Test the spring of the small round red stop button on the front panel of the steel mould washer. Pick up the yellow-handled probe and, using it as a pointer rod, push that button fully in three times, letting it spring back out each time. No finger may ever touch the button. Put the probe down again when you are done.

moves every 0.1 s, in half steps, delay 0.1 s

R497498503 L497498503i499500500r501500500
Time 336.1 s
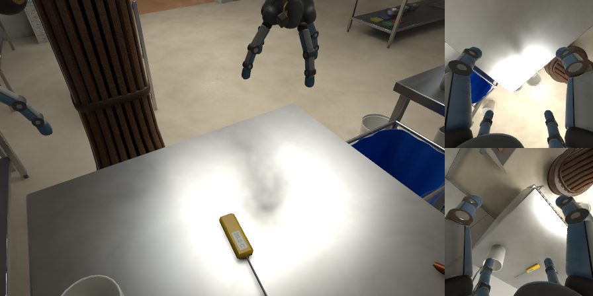C541 R390584346500600500588500548195t500390679i609500679m500609679r391500679e299529397 L536588433500600500412500452195t500610679i610500679m500390679r390500679e538532537

L494500492500504500500t500494500i494500500m500506500r506500500
L487504475499508499500t500488500i488500500m500512500r512500500
L477510453498514496500t500489500i488500500m500512500r512500500
L470514434498518496500t500491500i489500500m500511500r511500500
L465518421498522496500t500494500i489500500m500511500r511500500e474512415
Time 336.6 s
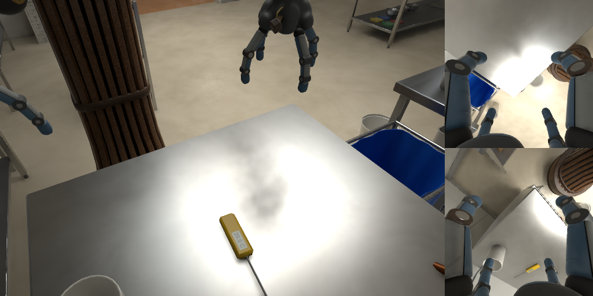C541 R390584346500600500588500548195t500390679i609500679m500609679r391500679e299529397 L534590425501600499409501459175t500598679i597500679m500403679r403500679e537533532

R499500501 L462520416497526495500t500495500i489500500m500511500r511500500e468508413
L459518413495526493500t500495500i489500500m500511500r511500500
L459518413495526493500t500493500i489500500m500511500r511500500
L461518415496526496500t500492500i489500500m500511500r511500500
L462520413496526496500t500491500i489500500m500511500r512500500
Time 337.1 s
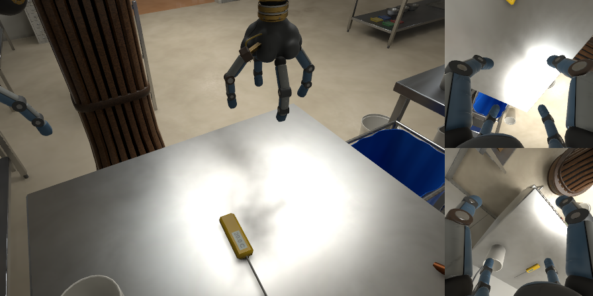C541 R390584346500600500588500548195t500390679i609500679m500609679r391500679e299529397 L524596401505600497402504482149t500588679i581500679m500419679r419500679e529536510

L462524413494526495500t500491500i488500500m500511500r512500500e448518417
L462524413494526495500t500491500i490500500m500510500r510500500e443516420
L464526414494526495500t500491500i495500500m500505500r505500500e438522422
L464532414493526496500t500491500i497500500m500504500r503500500e436528425
L464536417493524496500t500490500
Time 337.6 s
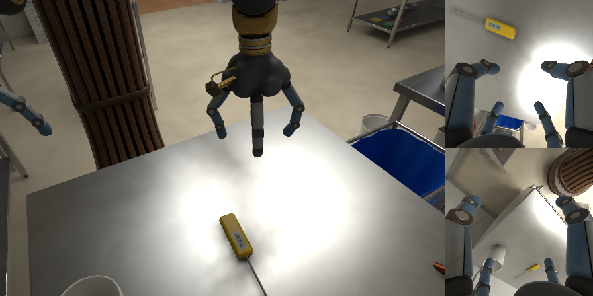C541 R389584346500600500588500548195t500390679i609500679m500609679r391500679e299529397 L515603376506600493400507507122t500574679i567500679m500432679r433500679e516541488

L467538420493524496500t500498499i493500499m500507499r507500499
L467544423493524496500t500492498i483500497m500517497r516500497
L467552426493522496500t500498500i497500500m500502500r502500500
L470552434493520496500i505500501m500495501r495500501
L477550445493518496500
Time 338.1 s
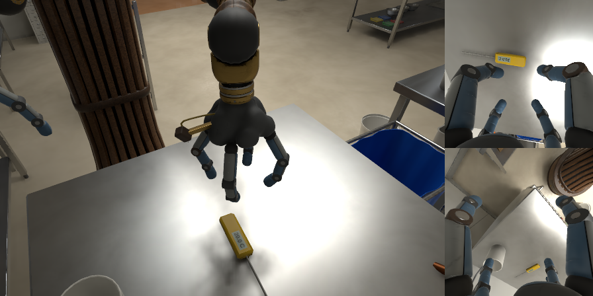C541 R389584346500600500588500548195t500390679i609500679m500609679r391500679e299529397 L507614355506599488404509526101t500564678i556500677m500444677r444500677e497549469

L485544460496514496500
L490534472496510496500r498500500
L493520486
L499508499i501500500
hold
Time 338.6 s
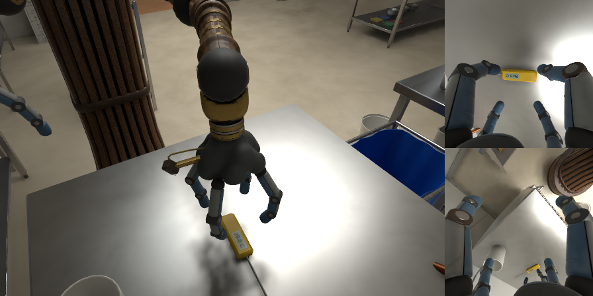C541 R389584346500600500588500548195t500390679i609500679m500609679r391500679e299529397 L502625343506599485408512537111t500566679i565500679m500435679r435500679e478556458

hold
hold
hold
R500498503 L498512511499502501500t500496500i496500500m500504500r503500500
L498530511t500495500i495500500m500505500r505500500
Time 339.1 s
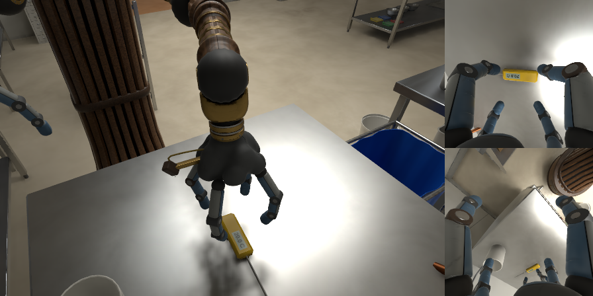C541 R389584346500600500588500548195t500390679i609500679m500609679r391500679e299529397 L503626342507599484408512537111t500565679i565500679m500435679r435500679e477557457

L499546513t500495500i495500500m500505500r505500500
L499552513t500495500i495500500m500505500r505500500
L499550513t500495500i495500500m500505500r505500500
L498542511t500495500i495500500m500506500r505500500
L496528510t500494500i495500500m500506500r505500500
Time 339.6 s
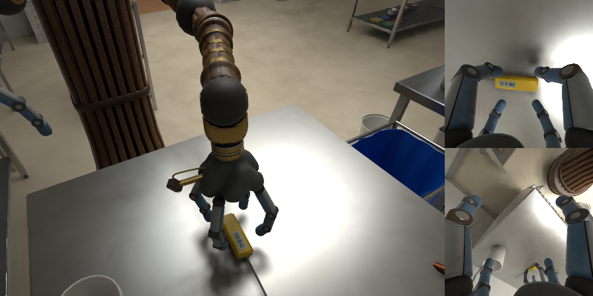C541 R390584346500600500588500548195t500390679i609500679m500609679r391500679e299529397 L503639343506599484408512537095t500557679i558500679m500442679r442500679e479563458

L498514509t500494500i494500500m500506500r505500500
L498506509t500494500i494500500m500506500r505500500
Lt500495500i494500500m500506500r505500500
Lt500495500i494500500m500506500r505500500
L501502508t500495500i494500500m500506500r505500500
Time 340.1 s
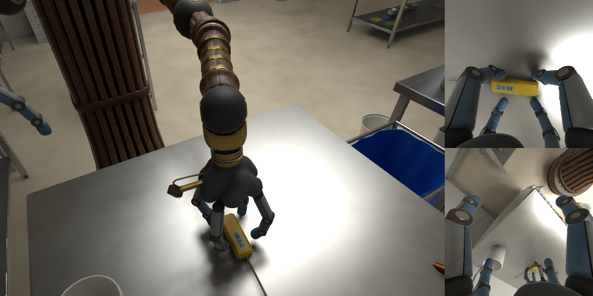C541 R389584346500600500588500548195t500390679i609500679m500609679r391500679e299529397 L502642343506599485408512538079t500549679i551500679m500450679r448500679e478565458

Lt500495500i494500500m500506500r505500500
Lt500495500i494500500m500506500r505500500
Lt500495500i494500500m500506500r504500500
Lt500495500i494500500m500506500r504500500
L499500510t500495500i494500500m500506500r504500500
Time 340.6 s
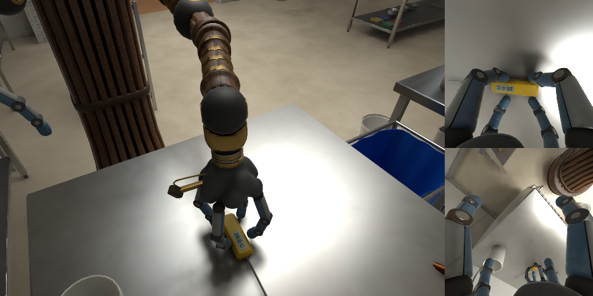C541 R389584346500600500588500548195t500390679i609500679m500609679r391500679e299529397 L502642343506599484408512538061t500541679i541500679m500460679r455500678e478566458

Lt500495500i494500500m500506500r504500501
Lt500501500i499500499m500501499r504500500
Li500500499r505500500
Lr502500500
Lt500494499i492499498m501509498r505500499
Lt500490497i485499495m501515495r510501496
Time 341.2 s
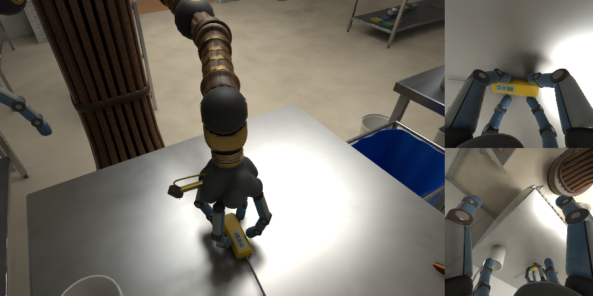C541 R389584346500600500588500548195t500390679i609500679m500609679r391500679e299529397 L503642343506599484408512537057t500539679i539501679m500462679r461500679e478566458

Lt500487495i481499493m501519493r515501494
Lr515501494
hold
L498496511i485497494r514502494
L495478514t500490496m503516494
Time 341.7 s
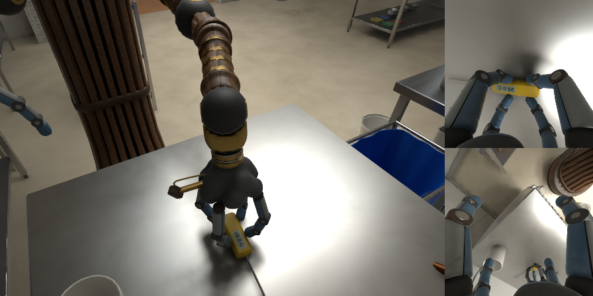C541 R389584346500600500588500548195t500390679i609500679m500609679r391500679e299529397 L503642343506599484408512537050t500535678i534502678m498466678r462498678e479566458

L491458519r514503495e514476505
Re511504496 L483444528e533466514
L475440537i489495495m504512494r513506494
L468450549501498501500
L458460554i489493495m505512494r513507494
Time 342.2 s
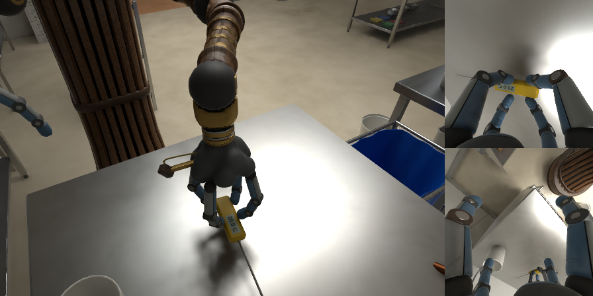C541 R389585346500600500588500548195t500390679i609500679m500609679r391500679e299529397 L498631349507598484408513537046t500534678i532503677m498468678r463497678e491559465

L450478563e547488534
L442488572500498503500r513508495e547488534
L435494579e545490537
L431496584503498503500i489492495m506512495r513509495e536498532
L431496584503498503500e530498529
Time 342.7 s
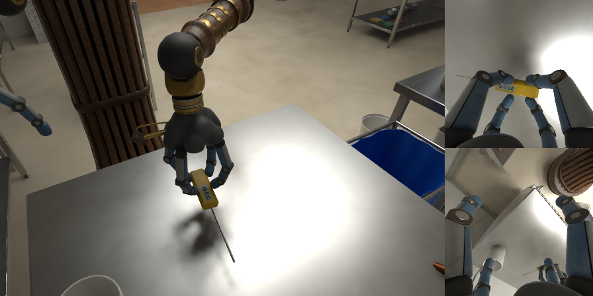C541 R389585346500600500588500548195t500390679i609500679m500609679r391500679e299529397 L484627364507598483407513535046t500534678i532503677m497468678r463497677e508553478

L431498584501498501500i490491495r513510494e526498525
L431498584501498501500e520496520
L431496581503498503500e514494515
L433500582503498503500e512500513
L433498582503496503500i490490496m508512495r514511494e509496511
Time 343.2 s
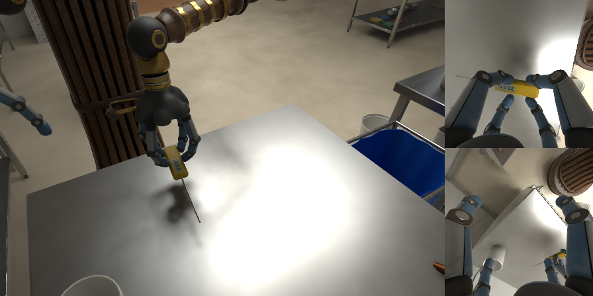C541 R389584346500600500588500548195t500390679i609500679m500609679r391500679e299529397 L465627386508598484407513534047t500534678i531503677m497468678r463498678e516550486

L431498584e505496507
L430496582501498501500e501500501
L430498582501498501500e497500497
L431498581501498501500e495500493
L433500582i490489495m509512495e491502489
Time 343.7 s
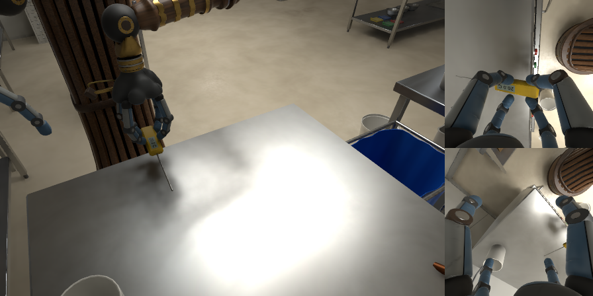C541 R389585346500600500588500548195t500390679i609500679m500609679r391500679e299529397 L444627410508598484406512531047t500535678i531503678m497468678r463498678e518548489

L431496581501498501500e486496485
L431500584e483500483
L431496581501498501500e477498477
L431498581501498501500e471500472
L431500584501498501500t499490496m510512495e468502469
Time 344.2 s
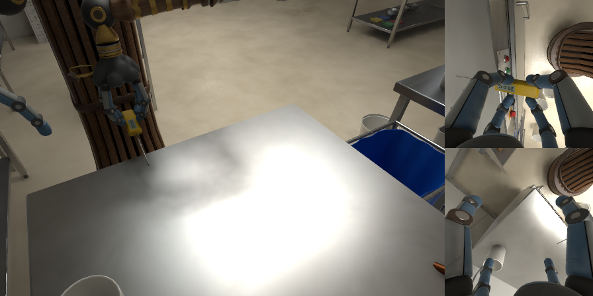C541 R389584346500600500588500548195t500390679i609500679m500609679r391500679e299529397 L427627429508598484405512529047t500534678i531503678m497468678r463498678e515547485

L433502582501498501500e465506467
L434512581501498501500e461512463
L437526578503498500500e455520457
L443546570503496500500t499491496m511512494e448534456
L451564558e454548462
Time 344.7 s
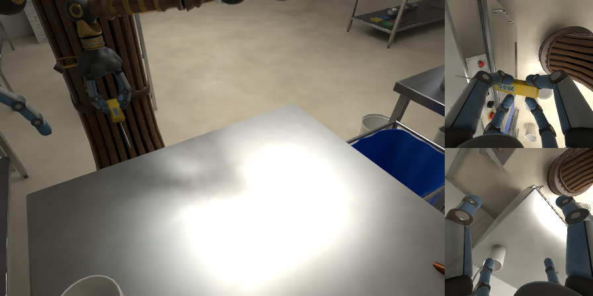C541 R389584346500600500588500548195t500390679i609500679m500609679r391500679e299529397 L408630450508598485405512527047t500534678i531503678m497468678r463498678e504548475

L466574542e467556474
Re507506495 L479576527499500501500e481570486
L490578515499498501500e494600500
L496578507e502598510
L501570501e504566511
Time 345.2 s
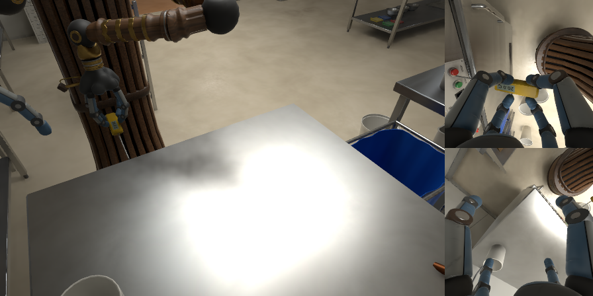C541 R389584346500600500588500548195t500390679i609500679m500609679r391500679e299529397 L399652459508599485404512525047t500534678i532503678m497468678r463498678e496566468

L503552497e503536508
L501530499e503518505
L500512503
Lt499490496r513511494
hold
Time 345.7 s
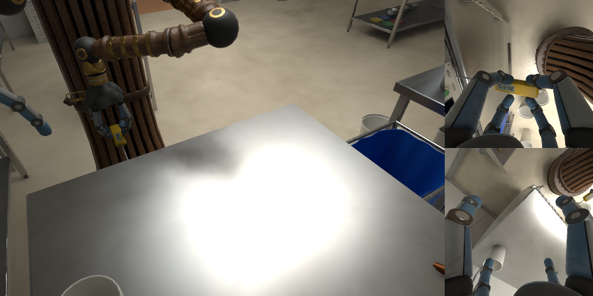C541 R389584346500600500588500548195t500390679i609500679m500609679r391500679e299529397 L399663459508599485404512525047t500534678i532503678m497468678r463498678e495577469

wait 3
L502498504
hold
L502498504
hold
hold
L503498500497500497500e500512503
L507500495493500496500e503518505
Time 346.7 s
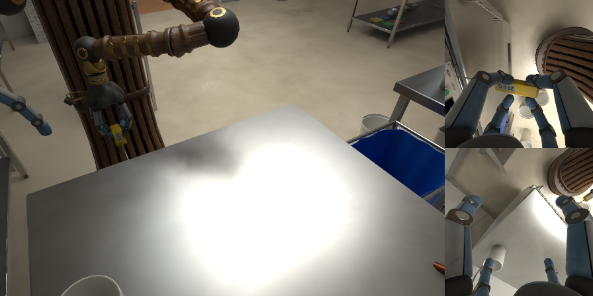C541 R389584346500600500588500548195t500390679i609500679m500609679r391500679e299529397 L399662459508599485404512525047t500534678i531503678m497468678r463498678e496577469

L509502492490500496500e500516506
L509502492488500495500e500512503
L508500494490500494500e497512500
L507500495491500495500e499512501
Le500510503
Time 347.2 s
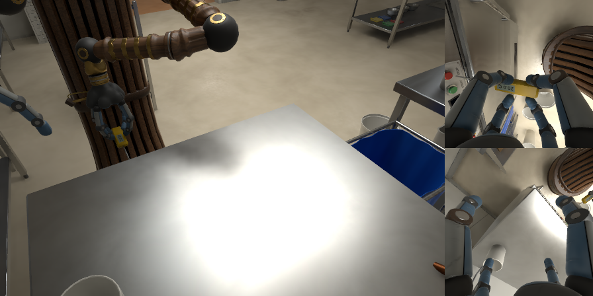C541 R389584346500600500588500548195t500390679i609500679m500609679r391500679e299529397 L401663457512597478404517524047t500534678i531503678m497468678r463498678e495581470

L501498501
hold
hold
L501498499
L502498494
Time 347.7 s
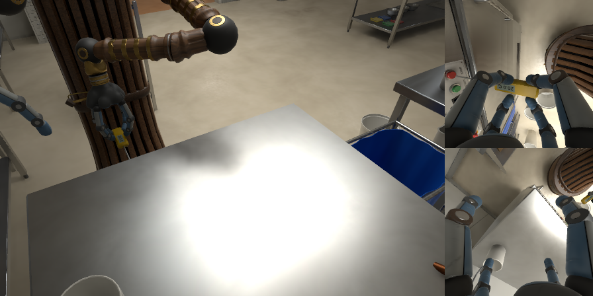C541 R389584346500600500588500548195t500390679i609500679m500609679r391500679e299529397 L402663456513596475405519523047t500534678i531503678m497468678r463498678e495582470

L504496493
L505496491
L508498488
L509498487
L506498490
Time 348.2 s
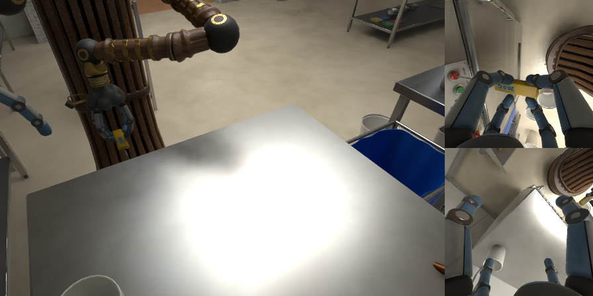C541 R389584346500600500588500548195t500390679i609500679m500609679r391500679e299529397 L403663452514596476405519523047t500534678i531503678m497468678r463498678e496581471

L505498491
hold
hold
hold
L502500504
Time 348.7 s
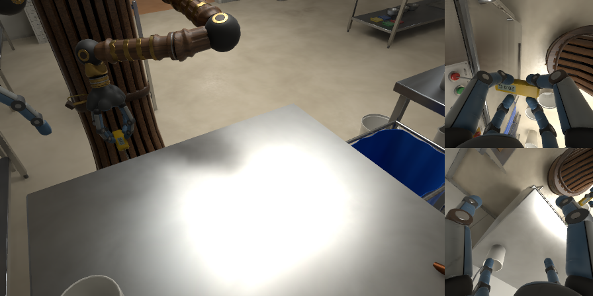C541 R389584346500600500588500548195t500390679i609500679m500609679r391500679e299529397 L404662451513596476405519524047t500536678i531503677m497469677r463500678e497581471

L497500513t499489495m511510495e496498496
L491498522
L490498523499500499500
L496500510
L505498494
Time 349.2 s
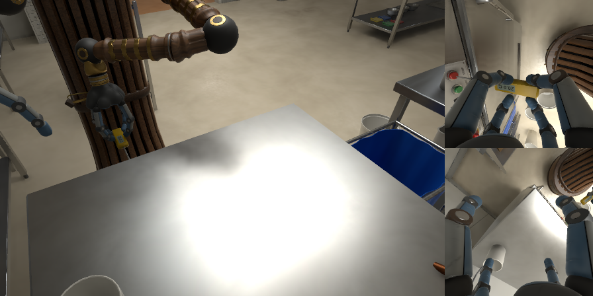C541 R390585346500600500588500548195t500390679i609500679m500609679r391500679e299529397 L402663454514596475405520523047t500535678i532502678m497468678r463499677e495582470

L510498485
R503498503 L510498485
L508498488
L504498493
hold
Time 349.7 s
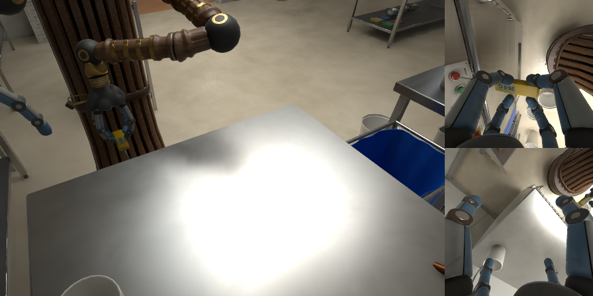C541 R389584346500600500588500548195t500390679i609500679m500609679r391500679e299529397 L404662452514596476405519524047t500535678i532503677m497468677r463499678e497581471

L504500496
L500500503e501494499
L497498513
L491498522
L490498523
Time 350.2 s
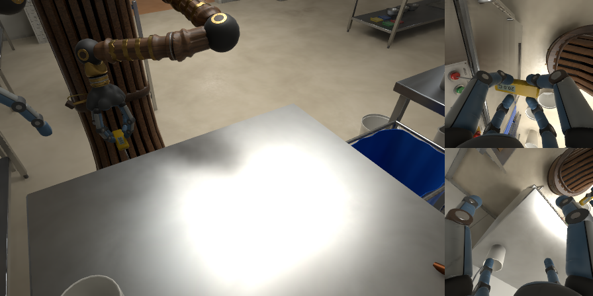C541 R390584346500600500588500548195t500390679i609500679m500609679r391500679e300529397 L403663452514596475405520524047t500535678i532503677m497468677r463499677e496581471

L498498509
L505500494
L509500487
L510498485e512490505
L508498488e510490504
